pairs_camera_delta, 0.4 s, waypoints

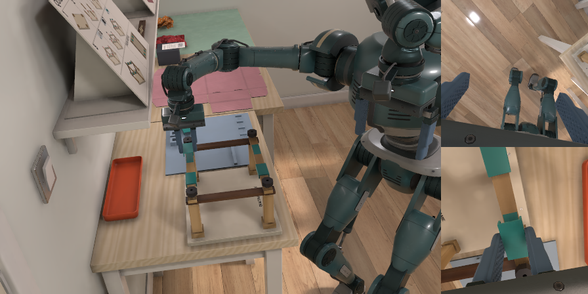R -91 1 1222, 8 83 54, -99 12 -4, 27. L 302 -14 787, 8 83 55, -65 -37 66, 110. Base. Camera 840, -8 -83 -55

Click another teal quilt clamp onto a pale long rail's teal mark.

R: position x=+1 y=+9 z=+6 rotation rx=-0.1 ry=+0.2 rz=+0.1 grip=-27 | L: position x=+0 y=+0 z=+0 | base forward=+0 left=+0 turn_left=+0.0
